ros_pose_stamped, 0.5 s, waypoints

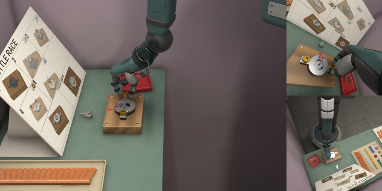R 564 157 62, 0 0 -100, 96 27 0, 10, tips 15 29 125, 16 64 126, 7 44 71. Base. Camera -212 913 861, 54 -59 -60, -75 -65 -4
pose: {position: {x: 0.5641, y: 0.1575, z: 0.0618}, orientation: {x: -0.604, y: -0.797, z: 0.000, w: 0.000}}
gripper: {position: 0.0105}
thumb: {thumb_x: 0.0152, thumb_y: 0.0287, thumb_z: 0.1249}
index: {index_x: 0.0156, index_y: 0.0643, index_z: 0.1255}
middle: {middle_x: 0.0066, middle_y: 0.0440, middle_z: 0.0713}
base: {forward: 0.0000, left: 0.0000, turn_left: 0.000}

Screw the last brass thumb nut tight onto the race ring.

pose: {position: {x: 0.5810, y: 0.1398, z: 0.0617}, orientation: {x: -0.620, y: -0.784, z: 0.001, w: 0.000}}
gripper: {position: 0.0101}
thumb: {thumb_x: 0.0154, thumb_y: 0.0282, thumb_z: 0.1248}
index: {index_x: 0.0154, index_y: 0.0649, index_z: 0.1255}
middle: {middle_x: 0.0066, middle_y: 0.0437, middle_z: 0.0736}
